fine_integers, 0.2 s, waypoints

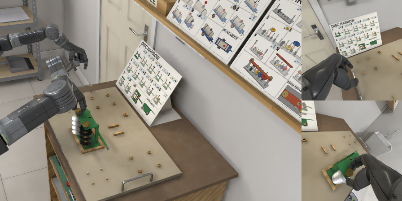R 479 51 150, 1 0 -100, 42 -91 1, 29, tips 15 25 124, 23 69 125, 6 70 125, -10 43 56, -22 42 51. L 595 351 184, 0 -43 -90, -100 1 0, 22, tips 16 -21 124, 15 -73 126, 6 -43 74, -10 -40 66, -21 -39 59. Base. Camera 64 -1255 1157, 43 71 -56, 88 -46 9
47905,5111,15041,30636,6772,74,2902,1502,2518,12369,2349,6855,12497,646,6986,12493,-1045,4322,5571,-2198,4167,5104,59540,35054,18405,19707,-19840,4456,2210,1564,-2132,12440,1533,-7334,12590,605,-4348,7388,-960,-4015,6556,-2125,-3884,5939,0,0,0

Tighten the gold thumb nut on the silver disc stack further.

47752,4913,14913,30181,8794,-22,2902,1485,2566,12369,2338,6751,12493,645,6931,12489,-1020,4288,5570,-2152,4156,5120,59536,35037,18422,19707,-19842,4454,2185,1581,-2177,12438,1526,-7292,12589,585,-4390,7399,-964,-4014,6513,-2100,-3888,5948,-2,6,3
